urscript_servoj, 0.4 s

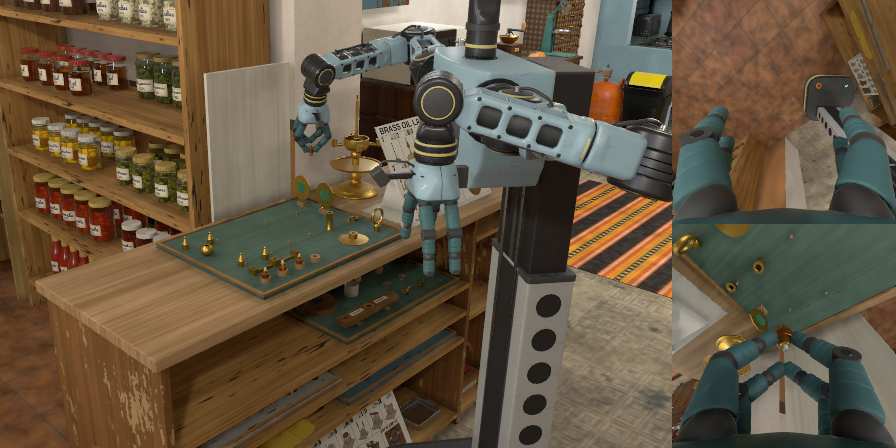R joints 65 105 -72 130 71 -88 23, 328 -477 246, 5 -35 -94, 100 9 2, 11, tips 19 -13 129, 19 14 130, -19 5 127, -19 -4 127. L joints 93 116 -74 133 -78 105 -72, 263 429 335, 0 0 -100, 0 -100 0, 112, tips 19 66 131, 19 -66 131, -19 -66 131, -19 66 131. Torso joints 782. Base. Camera 552 1350 751, -15 -92 -37, -99 16 1
servoj([1.1370, 1.8290, -1.2524, 2.2709, 1.2465, -1.5419, 0.4025]) # right
rq_move(231) # right
set_thumb([0.019, -0.013, 0.129]) # right
set_index([0.019, 0.014, 0.130]) # right
set_middle([-0.019, 0.005, 0.127]) # right
set_ring([-0.019, -0.004, 0.127]) # right
servoj([1.6244, 2.0166, -1.2912, 2.3148, -1.3600, 1.8273, -1.2483]) # left
rq_move(0) # left
set_thumb([0.019, 0.066, 0.131]) # left
set_index([0.019, -0.066, 0.131]) # left
set_middle([-0.019, -0.066, 0.131]) # left
set_ring([-0.019, 0.066, 0.131]) # left
set_torso([0.782])
set_base([0.000, 0.000, 0.0000])

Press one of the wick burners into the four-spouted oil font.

servoj([1.2128, 2.0034, -1.1858, 2.0384, 1.3673, -1.5140, -0.0498]) # right
rq_move(255) # right
set_thumb([0.019, 0.012, 0.116]) # right
set_index([0.018, -0.027, 0.099]) # right
set_middle([-0.019, -0.024, 0.104]) # right
set_ring([-0.019, 0.024, 0.104]) # right
servoj([1.6241, 2.0178, -1.2922, 2.3162, -1.3614, 1.8260, -1.2485]) # left
set_base([0.000, 0.000, -0.0005])
